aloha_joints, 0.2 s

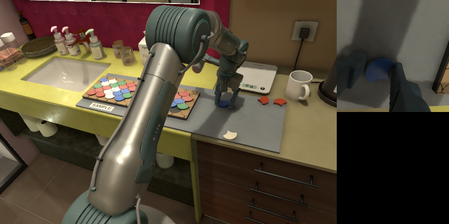R joints 9 47 80 13 54 -9, 678 -52 847, 3 18 -98, 13 97 19, 44. Torso joints 109. Base. Camera -76 -242 1500, 65 37 -67, 40 -91 -12
[0.151, 0.812, 1.399, 0.233, 0.943, -0.155, 0.49, 0.109, 0.000, 0.000, 0.000]

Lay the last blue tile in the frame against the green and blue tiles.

[0.151, 0.810, 1.404, 0.234, 0.936, -0.158, 0.34, 0.109, 0.000, 0.000, 0.000]
